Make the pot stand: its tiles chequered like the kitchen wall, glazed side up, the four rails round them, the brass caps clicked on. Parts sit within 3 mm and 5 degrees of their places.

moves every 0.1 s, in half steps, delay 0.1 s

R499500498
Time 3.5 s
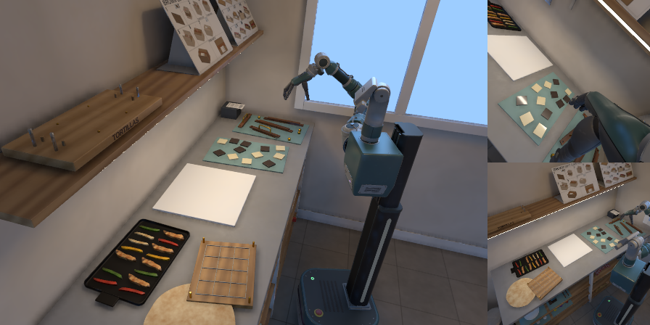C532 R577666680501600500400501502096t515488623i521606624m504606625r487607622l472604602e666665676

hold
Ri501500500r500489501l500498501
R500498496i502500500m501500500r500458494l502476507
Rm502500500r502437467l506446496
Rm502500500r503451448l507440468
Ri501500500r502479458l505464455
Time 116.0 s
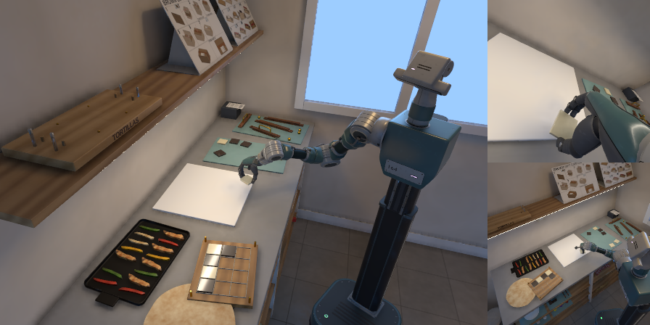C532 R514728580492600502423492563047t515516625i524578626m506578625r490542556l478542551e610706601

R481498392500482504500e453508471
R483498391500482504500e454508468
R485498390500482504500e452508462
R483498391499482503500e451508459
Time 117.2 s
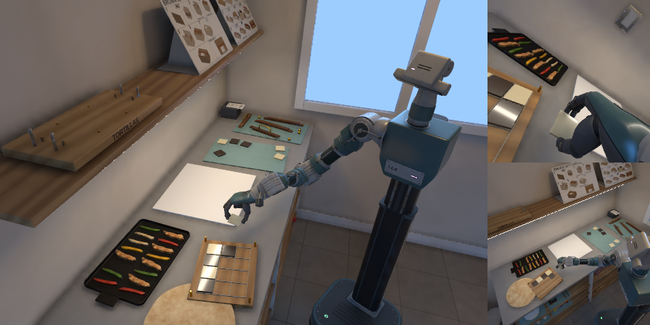C532 R501728511485599497405486529047t515516625i524578626m506578625r490542556l478542551e581710570

R486498392497484503500e473498427
R486496394497486503500e477494425
R487500402499486503500e481492430
R487504413499488503500e483492438
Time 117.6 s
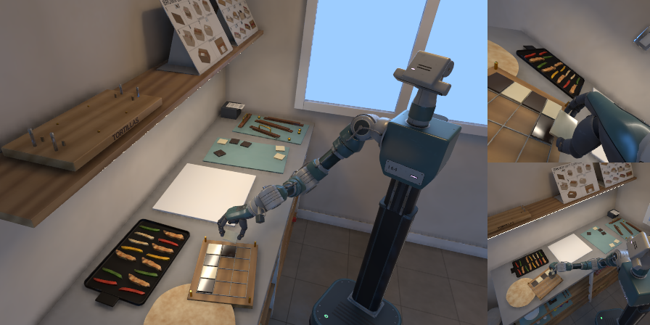C532 R498728490483598495403485520047t515516625i524578626m506578625r490542556l478542551e575710554

R491510429499490503500
R494512443497492503500
R497516456499494503500
R499518468499496503500
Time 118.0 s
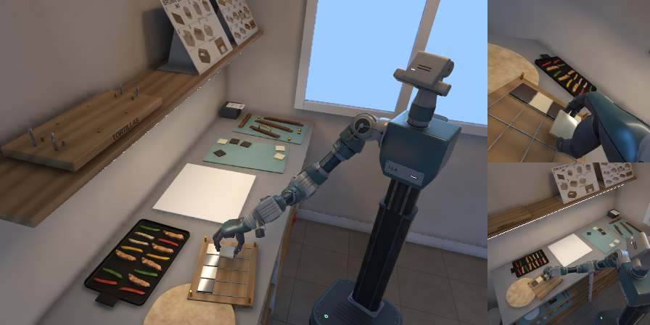C532 R495730474482598493402483512047t515516625i524578626m506578625r490542556l478542551e573708542

R499516481
R500514489
R502510495
R504506499
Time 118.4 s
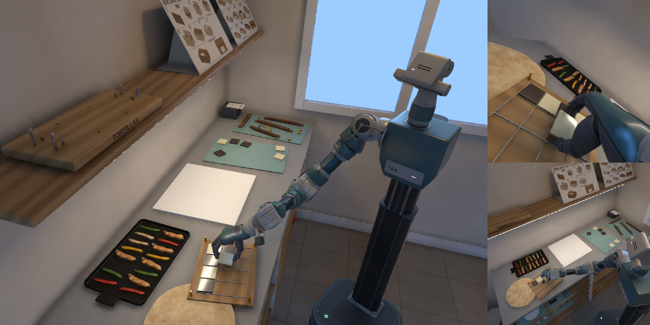C532 R494735469482598492402483511047t515516625i524578626m506578625r490542556l478542551e573708539

R503502501
R503500501
hold
hold
hold
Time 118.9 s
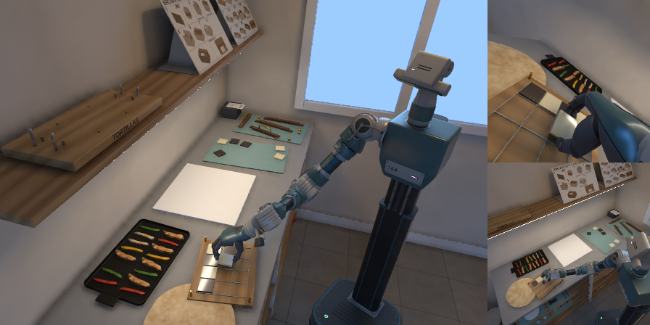C532 R494736469482598492402483511047t515516625i524578626m506578625r490542556l478542551e574708539

hold
hold
R503498503
hold
R503498503
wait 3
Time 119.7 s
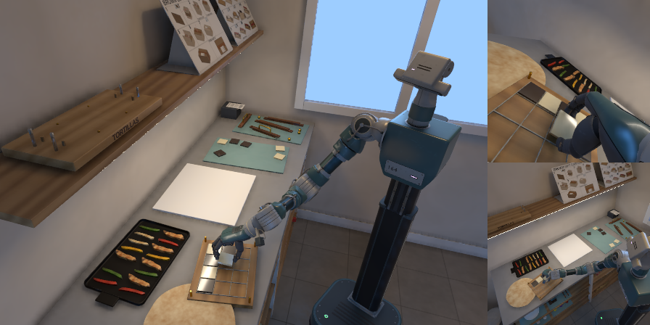C532 R495736470482598492402483511047t515516625i524578626m506578625r490542556l478542551e574709539

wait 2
R502508499
R502518499
R503518501500498500500
R504510500
R506502504
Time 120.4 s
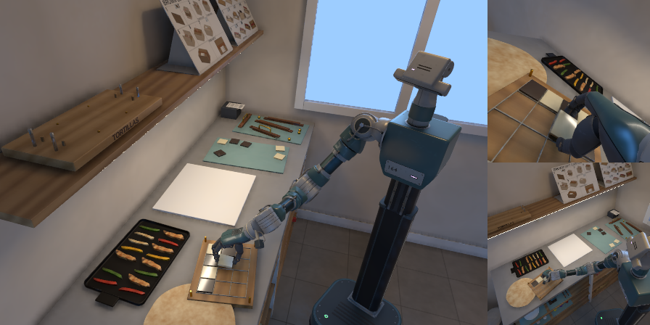C532 R494739469482598492402483510047t515516625i524578626m506578625r490542556l478542551e574709539

R508500505
R509500507
R511500507
hold
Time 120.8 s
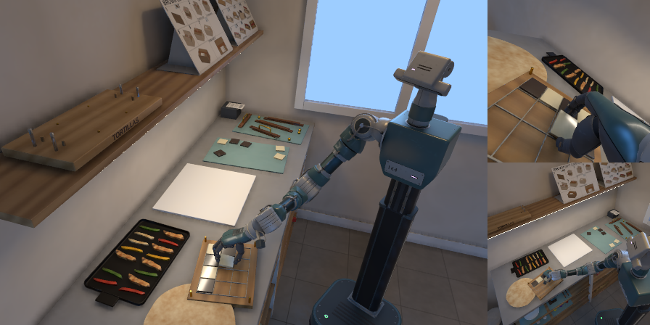C532 R495739470482598492402483510047t516516625i524578626m506578625r490542556l478542551e575710540

hold
hold
Rt500506499i500496499m500497499r500501500
Rt500499500i500499500m500499500r500500499
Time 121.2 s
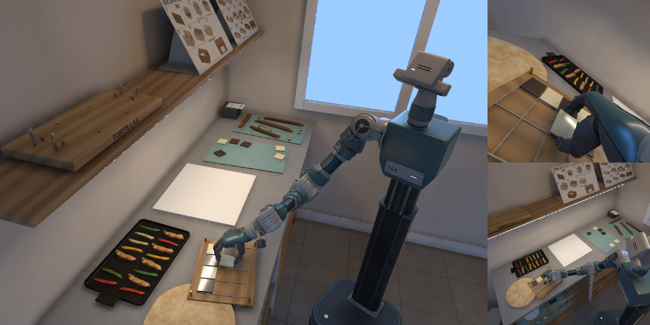C532 R496739470482598492402482510047t516517624i524579626m506579625r490542556l478542551e575710541

Ri500501500m500501500r500499500
Rt500498500i500501500m500501500r500499500
Rt500498500i500502500m500502500
Rt500497500i500502500m500502500r500501500
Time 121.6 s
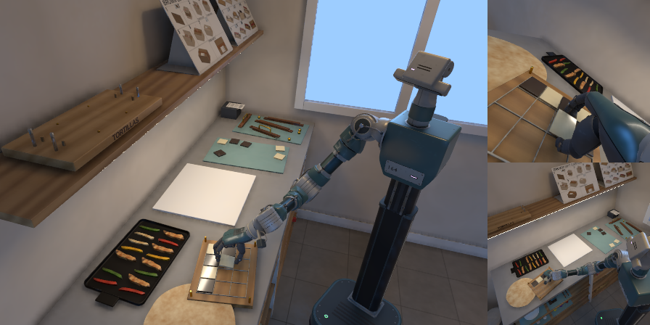C532 R496739471482598492402483510051t517515624i525581626m507581626r490541556l478542551e575710541

R502498499t499493500i499505500m500506500r500500503l501498503
Ri499504500m500504500r500499503l500499503
Rt499496500r500499507l501498506
Rt499499500l500499504
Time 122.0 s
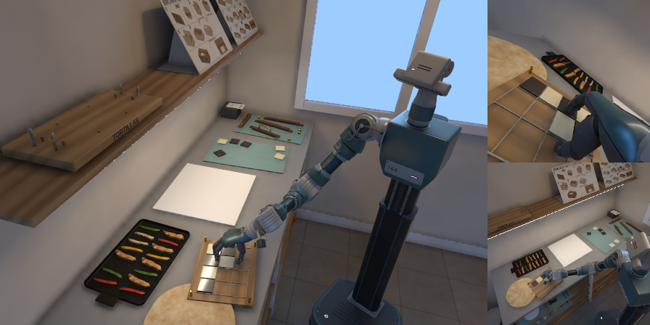C532 R496739471482598492402483510062t516508624i524586626m507586626r490541559l478541553e575710541

Rr500500503
Rr500500502l500500502
Rr500500502
hold
Rr500500502l501500501
R500492500
R497484499
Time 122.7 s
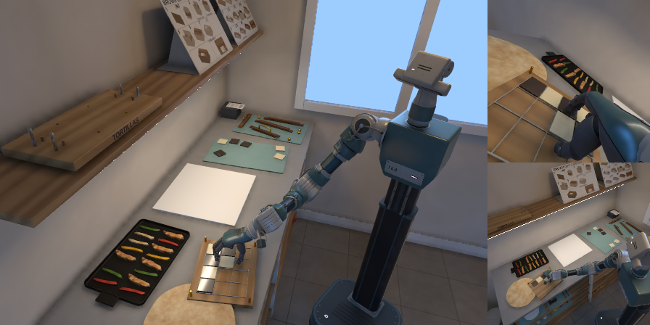C532 R496739471482598492402483510063t515508624i524586626m507586626r490540565l479540558e575710541

R490470497501502497500l500499501
R486456497503502490500
R479444495505504485500
R476440494509504479500
